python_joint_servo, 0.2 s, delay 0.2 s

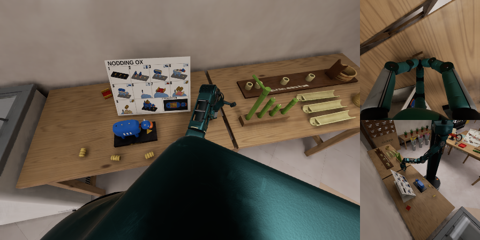R joints 83 38 64 -19 -66 -150, 121 -563 42, 0 0 -100, 34 94 0, 8, tips 0 -13 151, 11 6 151, -10 6 151. Torso joints 667. Base. Head -64 58. Camera 60 -62 747, 23 -47 -85, -90 -44 0
arm.servo_j([1.440, 0.662, 1.116, -0.330, -1.158, -2.626])
arm.gripper.move(0.008)
arm.move_thumb(0.000, -0.013, 0.151)
arm.move_index(0.011, 0.006, 0.151)
arm.move_middle(-0.010, 0.006, 0.151)
torso.move(0.667)
base.move(0.000, 0.000, 0.000)
head.move(-1.113, 1.013)

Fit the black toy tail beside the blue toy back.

arm.servo_j([1.428, 0.626, 1.296, -0.312, -1.259, -2.666])
arm.gripper.move(0.000)
arm.move_thumb(0.000, -0.007, 0.149)
arm.move_index(0.002, 0.001, 0.146)
arm.move_middle(-0.002, 0.001, 0.146)
